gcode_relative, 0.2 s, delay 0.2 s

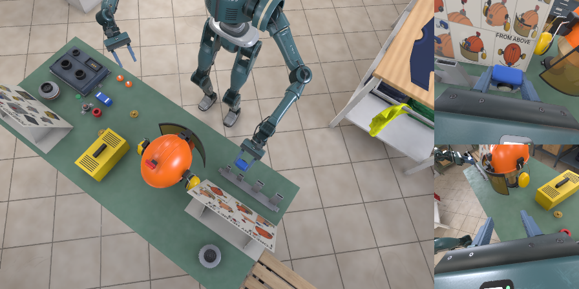R 579 -207 322, 33 73 -60, 91 -42 -1, 58. L 637 488 159, 84 -5 -54, -5 -100 1, 53. Base. Camera 1084 575 1466, -33 -17 -93, -57 82 5

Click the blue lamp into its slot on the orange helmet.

T2 G91 G1 X-3.5 Y-40.4 Z24.1 A0.3 B1.3 C-1.8 S43.2
